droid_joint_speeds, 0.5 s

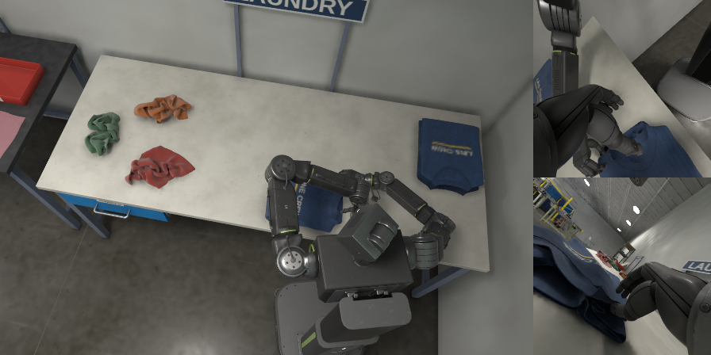R joints 30 41 -52 82 135 -42 -95, 503 -84 843, 18 62 -76, 21 73 65, 18, tips 12 24 104, 17 55 105, 4 54 105, -11 55 102, -23 56 92. L joints 98 6 -102 116 88 -65 9, 306 -76 971, 12 41 -91, 16 89 42, 70, tips 13 2 105, 18 -81 105, 3 -80 105, -11 -81 103, -23 -82 89. Torso joints 745. Base. Camera -256 345 2467, 45 -6 -89, -9 -100 2

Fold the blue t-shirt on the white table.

[0.08, 0.15, -0.10, 0.12, 0.01, 0.05, 0.11, 0.65, 0.000, -0.009, 0.000, 0.000, 0.010, 0.000, 0.000, 0.008, 0.000, 0.000, 0.012, 0.000, 0.000, 0.010, 0.000, 0.00, 0.00, 0.00, 0.00, 0.00, 0.00, 0.00, 0.13, 0.000, 0.000, 0.000, 0.000, 0.000, 0.000, 0.000, 0.000, 0.000, 0.000, 0.000, 0.000, 0.000, 0.000, 0.000, 0.001, 0.000, 0.000, 0.000]
